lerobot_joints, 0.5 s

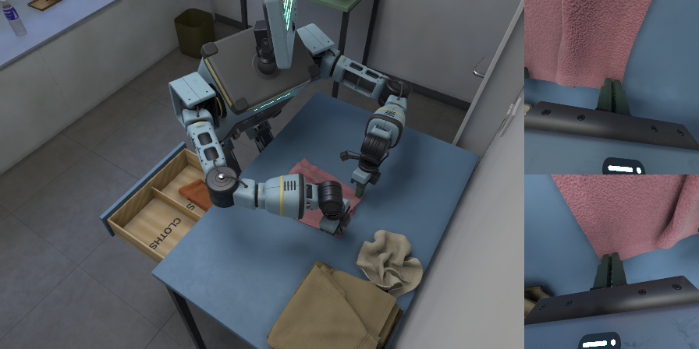R joints 120 20 -87 74 -89 77 -148, 624 -61 819, 8 23 -97, -38 91 18, 4. L joints 113 30 -79 95 82 -86 80, 554 96 817, 7 -17 -98, -27 95 -18, 4. Torso joints 305. Base. Camera 1080 -635 1962, -53 34 -77, 56 83 -3
{"right_j1.pos": 120.1, "right_j2.pos": 20.1, "right_j3.pos": -87.5, "right_j4.pos": 73.9, "right_j5.pos": -89.2, "right_j6.pos": 77.0, "right_j7.pos": -148.5, "right_grip.pos": 4, "left_j1.pos": 113.1, "left_j2.pos": 29.9, "left_j3.pos": -78.7, "left_j4.pos": 95.3, "left_j5.pos": 82.3, "left_j6.pos": -86.4, "left_j7.pos": 79.9, "left_grip.pos": 3, "t1.pos": 305.2, "forward.pos": 0.0, "left.pos": 0.0, "turn_left.pos": 0.0}

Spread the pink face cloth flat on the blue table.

{"right_j1.pos": 119.8, "right_j2.pos": 21.0, "right_j3.pos": -87.3, "right_j4.pos": 72.9, "right_j5.pos": -89.0, "right_j6.pos": 77.1, "right_j7.pos": -150.3, "right_grip.pos": 7, "left_j1.pos": 112.6, "left_j2.pos": 32.5, "left_j3.pos": -78.2, "left_j4.pos": 96.9, "left_j5.pos": 82.5, "left_j6.pos": -86.6, "left_j7.pos": 78.7, "left_grip.pos": 6, "t1.pos": 305.1, "forward.pos": -0.1, "left.pos": 0.0, "turn_left.pos": 0.0}
